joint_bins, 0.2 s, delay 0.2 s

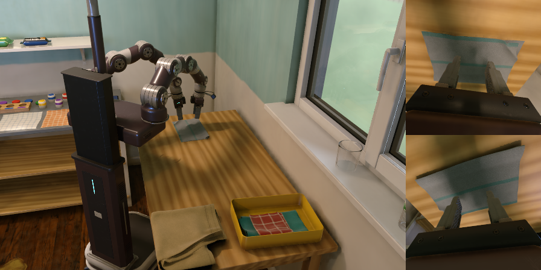R joints -3 54 33 47 8 50 -130, 556 -139 108, -7 10 -99, -79 -62 -1, 50. L joints -28 60 6 81 5 28 -28, 495 -58 106, 7 -9 -99, 78 62 0, 50. Torso joints 749. Base. Camera -1185 -1098 1074, 77 41 -49, 47 -88 1

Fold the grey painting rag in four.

128 128 128 128 128 128 129 137 128 128 128 129 128 128 127 135 128 128 111 135
